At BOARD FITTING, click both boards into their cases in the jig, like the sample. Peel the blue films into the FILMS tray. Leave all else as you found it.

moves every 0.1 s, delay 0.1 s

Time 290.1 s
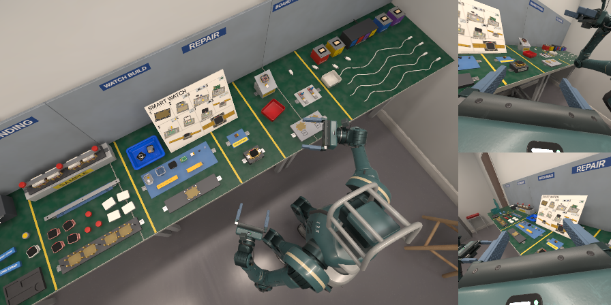C570 R572741363401507513513497599110e655801382 L524786292525507596597496475110e537846213

hold
R500498500 L500498500
R500492500e500492500 L500492500e500492500
R500483500e500484500 L500484500e500483500
R500476500e500477501 L500477500e499477501
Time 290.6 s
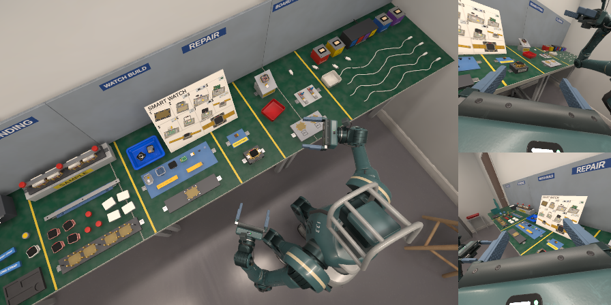C570 R572739363401507513513497599110e655800383 L524783292525507596597496475110e537845213

R500473500e499474502 L500473500e496476503
R500475500e499475502 L500474500e496476502
R500477500e500477501 L500477500e498478501
R500480500e501480500 L500480500e501480500
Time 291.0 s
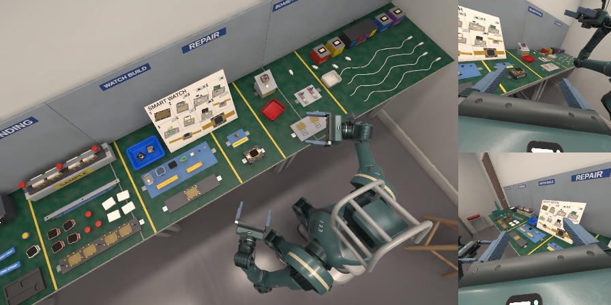C570 R572728363401507513513497599110e654789383 L524773292525507596597496475110e535835213

R500480500e501480499 L500480500e501480500
R500480500e500480499 L500480500e501480499
R500480500e500480499 L500480500e501479499
R500484500e501484497 L500484500e505481496
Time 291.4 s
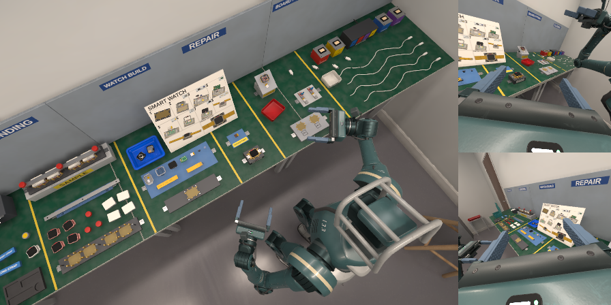C570 R572719363401507513513497599110e654780383 L524764292525507596597496475110e535827213

R500491500e501491497 L500491500e507488496
R500498500
hold
hold
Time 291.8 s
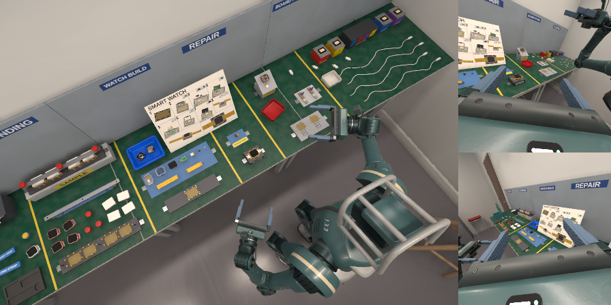C570 R572716363401507513513497599110e655776382 L524761292525507596597496475110e538821213

hold
hold
B501501500
B503504502
B507508503
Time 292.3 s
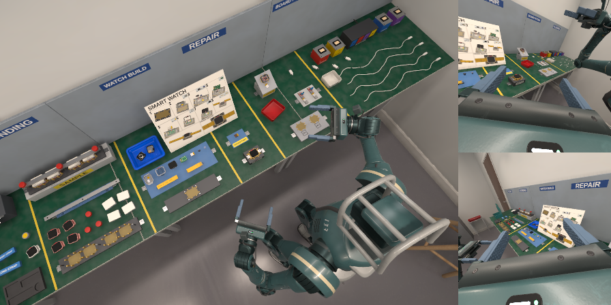C570 R572716363401507513513497599110e655776382 L523761292525507596597496475110e537821213

B510512505
B513515506
B516519507
B519522508
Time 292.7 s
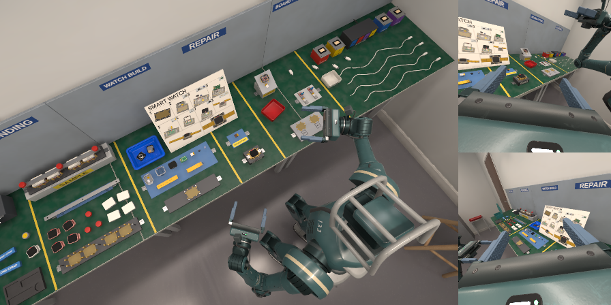C570 R563716361401507512512497599110e647776382 L516761290524507597597496476110e532821211

B522526510
B524528512
B526531513
B529533513
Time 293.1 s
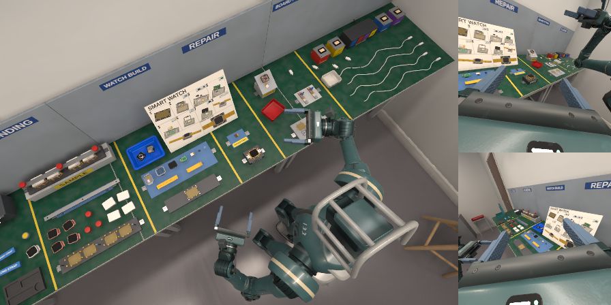C570 R546716358401507509508497600110e630776382 L501761286521507597598496479110e520821207

B531535514
B532537514
B532539515
B533540516
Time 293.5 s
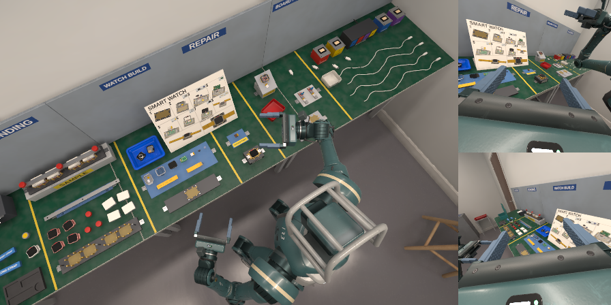C570 R522716354400507505504497600110e606776381 L480761279517507598599496483110e503821202

B534540516
B535540516
B535541516
B535541516
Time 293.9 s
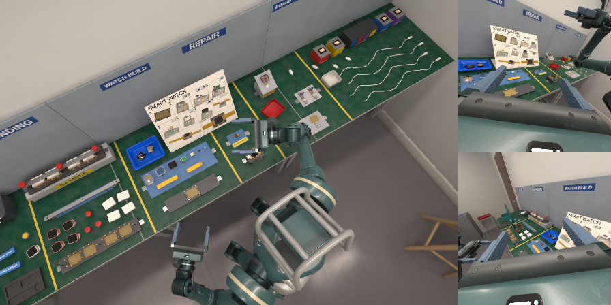C570 R496716347400507500500497600110e579776378 L457761271512507599599496488110e484821194

B533540516
B532538515
B531537515
B530535514
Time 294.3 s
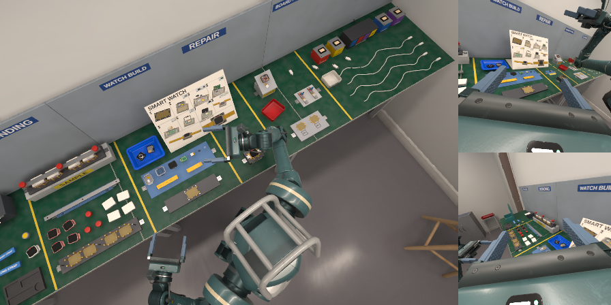C570 R470716339400507495495497600110e551776374 L435761261508507599600496492110e465821186

B529533513
B527531512
B524528511
B521525510
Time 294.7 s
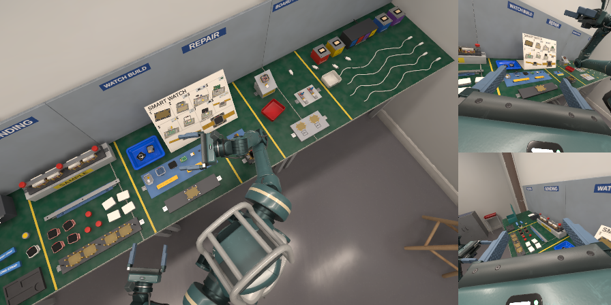C570 R449716332401507492491497600110e528776369 L417761253504507600600496496110e449821178

B519522509
B516519507
B513515506
B510512505
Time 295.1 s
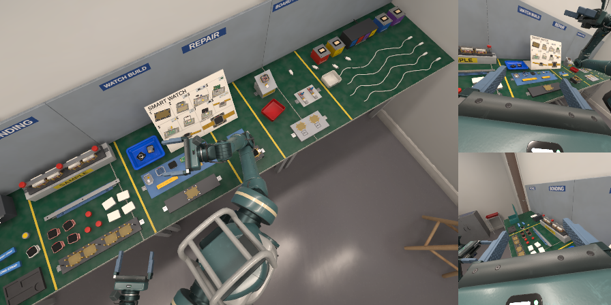C570 R436716326401507489489497599110e513776366 L406761247502507600600496499110e439821173

B507508503
hold
hold
hold
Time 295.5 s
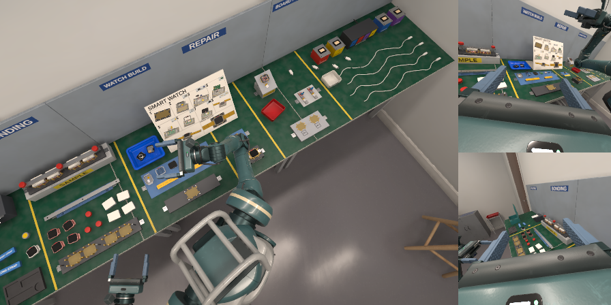C570 R431716325401507489488497599110e507776364 L402761245501507600600496499110e435821171

hold
hold
hold
hold
Re510495496
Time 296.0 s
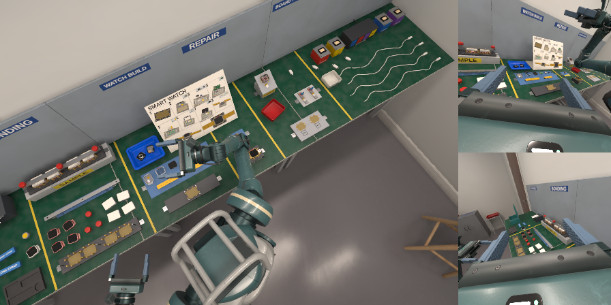C570 R432716325401507489488497599110e507776364 L402761245501507600600496499110e435821171

Re525486488
Re533478482
Re535475479
Re531475479
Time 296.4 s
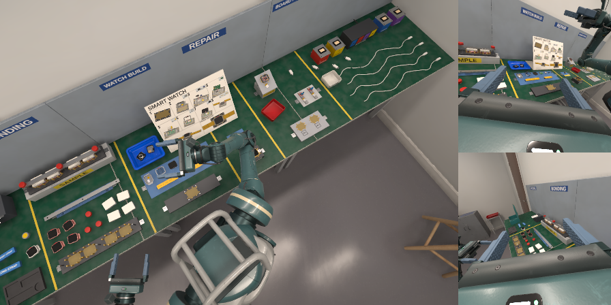C570 R432716325401507489488497599110e516771367 L402761245501507600600496499110e435821171

Re528476479
Re523475480
Re519476481
R500500500e515478483
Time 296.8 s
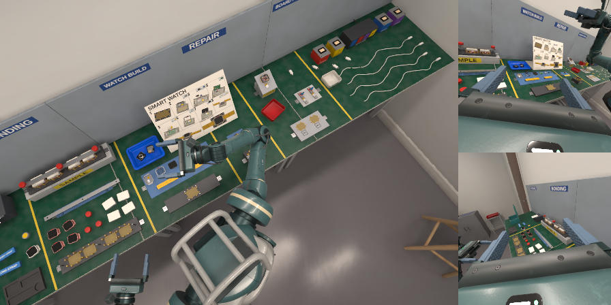C570 R432716325401507489488497599110e531760368 L402761245501507600600496499110e435821171

Re512480485
Re509485489
hold
hold
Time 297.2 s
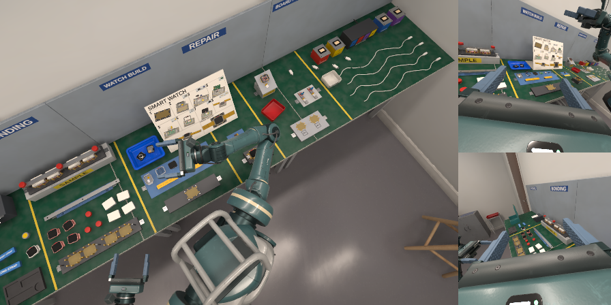C570 R432716325401507489488497599110e539753366 L402761245501507600600496499110e435821171

hold
R502513506497501497460 L494504506497497502460
R505526513494503494460 L487508512493494503460
R508538520492504492460 L481513518490491504460
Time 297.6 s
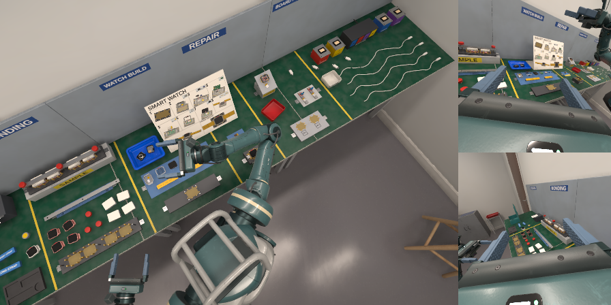C570 R432718325401509489489497599108e540752366 L401761245499509600600496501110e434821170

R509545523491505490463 L478515521488489506461
R509549524490505489500 L476516522487488506500
R510550525489506489500 L475516522487488506500
R511550525489506489500 L475517522487488506500
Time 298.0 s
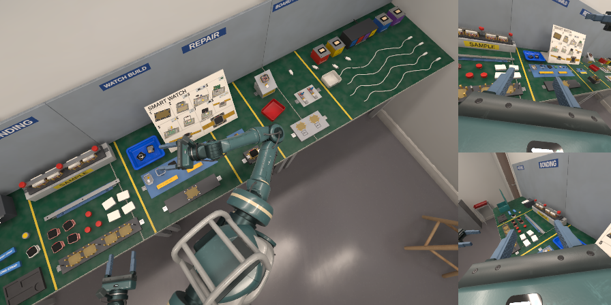C570 R428735335404527495495500600072e542754365 L389767245486526595598492517074e427816165

R510550524489505489500 L475516522487488507500e481484512
R510549524489505489500 L475516521487488507500
R510549524489506488500 L475516521487488506500
R509548524490506489500 L475516521487488506500
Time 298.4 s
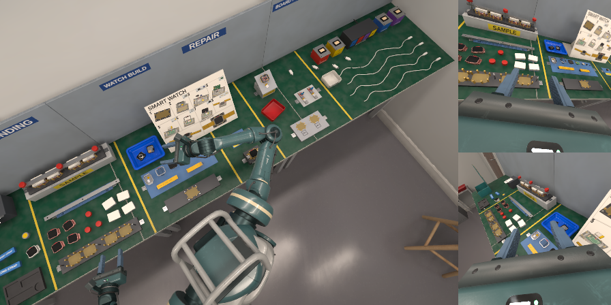C570 R425757345412548502503502600062e540757366 L375774245472546584593492535062e418809163

R506548525490507490500e487511516 L475516521487488507500
R502547528491508491500e482514520 L475515520488488507500
R496542530493510492500e477516524 L476514518488488506500
R488540531494512494500 L480512515490490505500
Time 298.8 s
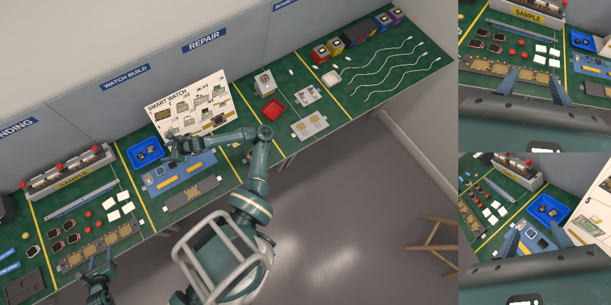C570 R419777355424565509513501599062e531762367 L361780245462563568585496552062e409802165

R481535533496513496500 L485509512492493504500
R476531533498514498500 L492505506
R472527534500515499500
R469524534501516500500 L500500500500500500500
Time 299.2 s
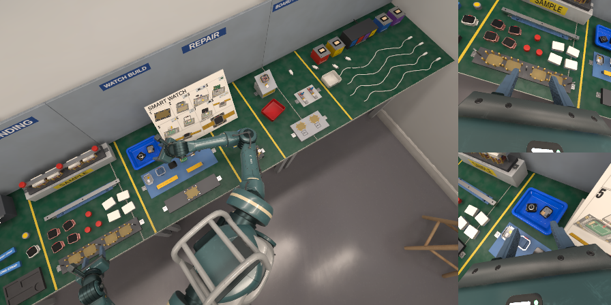C570 R405792361433572521531500595062e513770367 L353784244458572555579500561062e403798168

R468523533501515500500
R471523530501512500500
R474523526501509501500
R479520521501506501500
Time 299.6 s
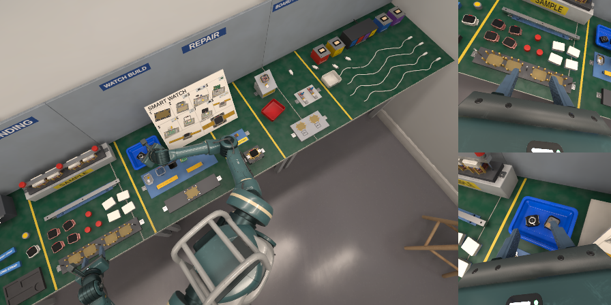C570 R387803363439572535549499587062e492777360 L353784244458572555579500561062e403797168

R485516515
R492509508
hold
hold
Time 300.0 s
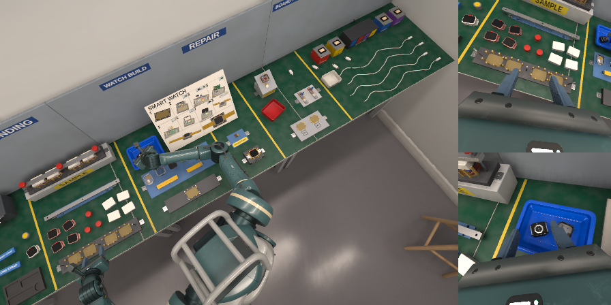C570 R378810364441571538554500584062e484780355 L353784244458572555579500561062e403798168

hold
hold
R500507505500500500496
R501514510
R501519512500499500496
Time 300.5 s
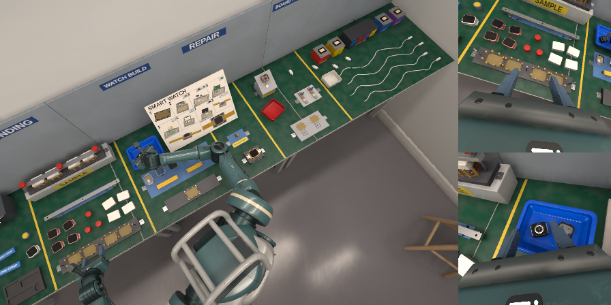C570 R377811364441571538554500584060e484780355 L353784244458572555579500561062e403798168

R500519510500499501496
R500517505
R500512502
R500507500
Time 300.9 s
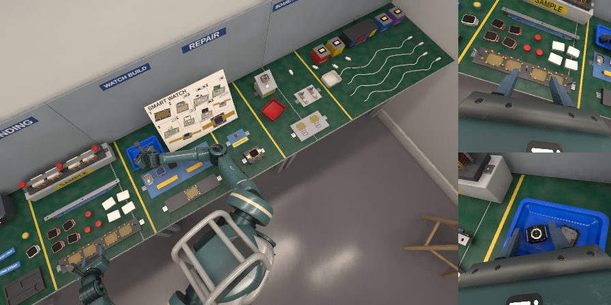C570 R375819367440571537553501585054e483782353 L353784244458572555579500561062e403798168

hold
hold
R500499500500500500496
hold
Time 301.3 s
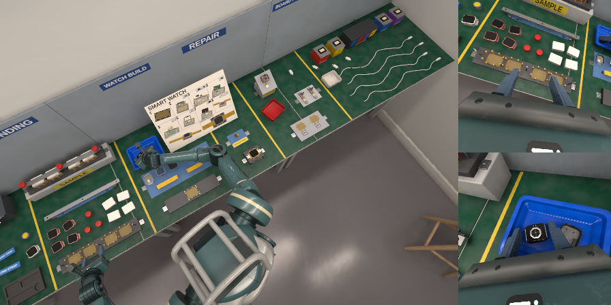C570 R375820367440571537553501585054e483783353 L353784244458572555579500561062e403798168

hold
R500500500500500500496
hold
R500500500500500500496
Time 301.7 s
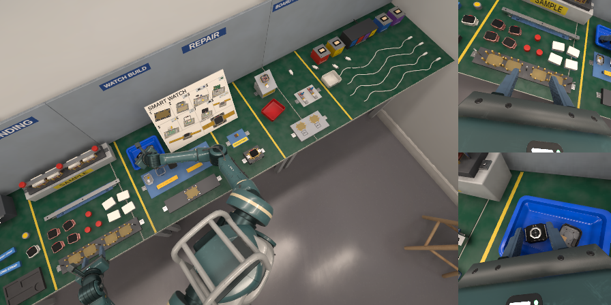C570 R375820367440571537553501585046e483783353 L353784244458572555579500561062e403798168

hold
R500500500500500500496
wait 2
R500487500 L504494500503500496493
R499473499 L509488501507501492500
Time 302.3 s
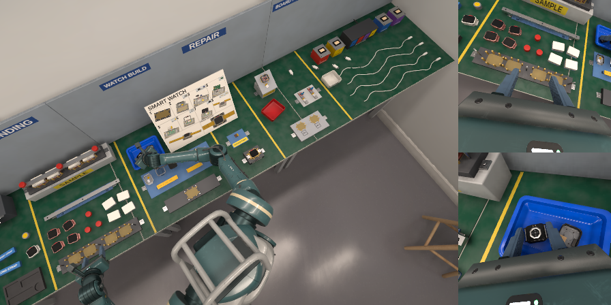C570 R375820367440571537553501585045e483783353 L353784244458572555579500561062e403798168

R496462495498501503500e502482507 L513482502510502488500
R493460490494502506500e501482507 L515479503511503486500
R489465484490503509500 L516477503512503485500
R485473480488503511500 L516477502513502485500
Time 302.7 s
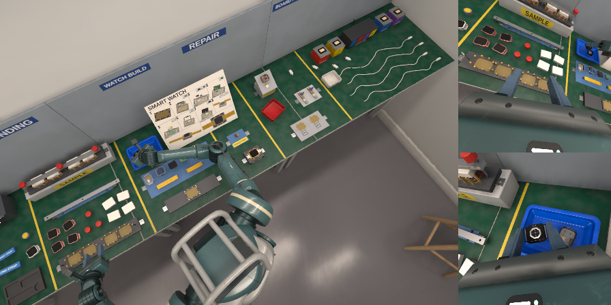C570 R375807365440572534554506584045e482777355 L356778248462561569581486558055e406801170

R483477478487503513500 L515477502513502484500
R483477477487503513500 L515476502512503484500e518515506
R483477477487503513500 L515476502512503485500
R483478478487503513500 L515476502512503485500
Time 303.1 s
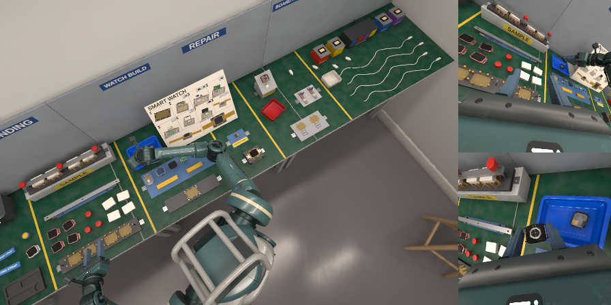C570 R376796354440578518558527577045e480775355 L360768253467541585581466548055e409807175

R482477478487504513500 L515476502513502485500
R483477478487504513500 L515476501513502485500
R483477477487503513500 L515476501512503485500
R483477477487503513500 L514475501512503485500
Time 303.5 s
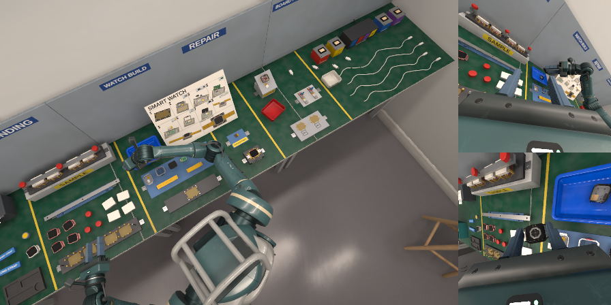C570 R377786342439579500561547564045e478774354 L365758258471517594581451533055e413812182

R483477478487503513500 L513475501512502485500
R483476478486503513500 L513475500513502484500e529511511
R483475478486503514500 L513475500513503484500e531510512
R483475478487504514500 L513476500513503485500e530508512
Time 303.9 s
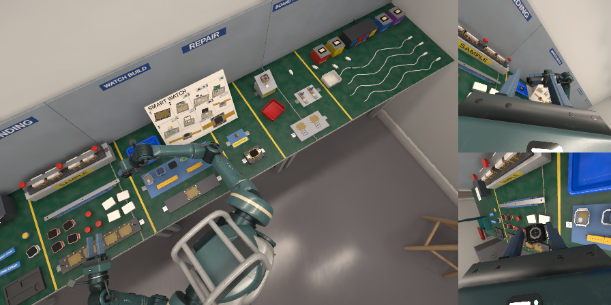C570 R378776330437575482562563546045e475773352 L369747262475491596579440515055e418816192

R483476478487504513500 L514476500512503485500
R483476478487503513500 L516477502511502486500
R483475478487503513500 L522483510509502490500
R483476479487503513500 L527491517506501494500
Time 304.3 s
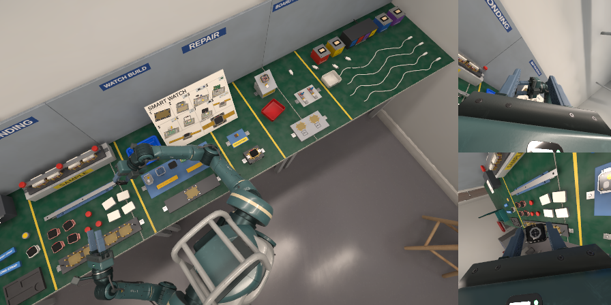C570 R378766318434567466563574523045e473775350 L373737266478466592576435495055e424819204

R483475479487503513500 L527497520
R484474479487504513500 L523499517
R484474478487504513500 L513500510
R483475478487503514500 L505500504
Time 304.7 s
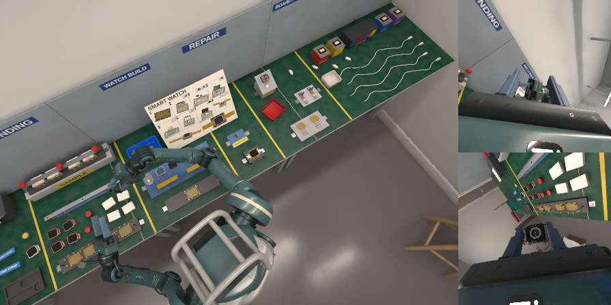C570 R379755307431554453562579500045e470776347 L376735278479460589576436489055e428819213

R483474479487503514500
R484475480488503513500
R488479484490503510500
R491485488492502508500
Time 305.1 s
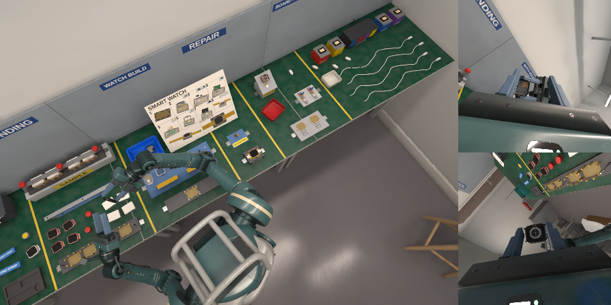C570 R379745296427539444559577476045e467779343 L377735280478460589576436489055e428819214

R495492494
hold
R500499500500500500500
R500500500
